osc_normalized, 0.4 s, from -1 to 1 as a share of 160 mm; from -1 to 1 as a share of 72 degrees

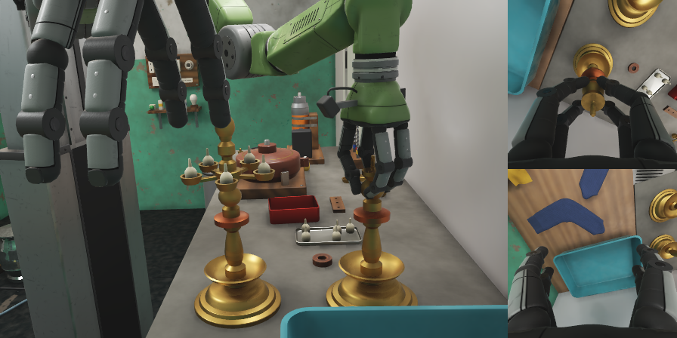R 386 -513 342, 0 0 -100, 0 100 0, 126, tips 18 -74 147, 18 74 147, -18 74 147, -18 -74 147. L 502 -126 184, 1 0 -100, -69 72 -1, 9, tips 20 13 145, 18 -12 145, -18 -4 145, -18 8 145. Base. Camera 540 -766 391, -31 91 -27, 95 31 -6

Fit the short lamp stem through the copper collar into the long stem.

[0.000, 0.000, 0.000, 0.000, 0.000, 0.000, -1.00, 0.000, 0.000, 0.000, 0.000, 0.000, 0.000, 0.000, 0.000, 0.000, 0.000, 0.000, 0.000, -0.001, -0.004, -0.001, 0.003, 0.000, -0.656, 1.00, 0.000, 0.000, 0.000, 0.000, 0.000, 0.000, 0.000, 0.000, 0.000, 0.000, 0.000, 0.000, 0.000, 0.000, 0.000]
